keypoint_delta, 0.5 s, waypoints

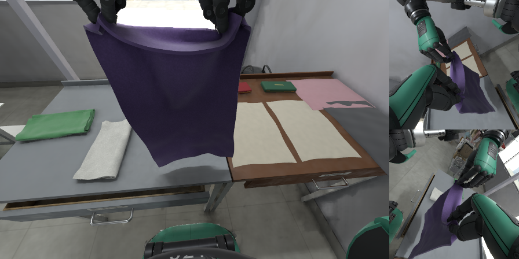R 40 43 209, -3 100 -1, -100 -3 8, 1, tips 11 38 124, 22 52 126, 4 55 125, -13 48 122, -28 49 110. L -99 32 196, 3 100 0, -96 3 -26, 0, tips 13 -36 125, 20 -52 126, 4 -50 125, -12 -47 122, -28 -49 109. Base. Head -5 42. Camera 1265, 1 77 63, 100 -1 0

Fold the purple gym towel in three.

R500518499494499503503499503t507529487i498482492m501491496r500499500l500500500 L500506499500501503500501503t505468486i499519492m501508496r500499500l500500500 E500501
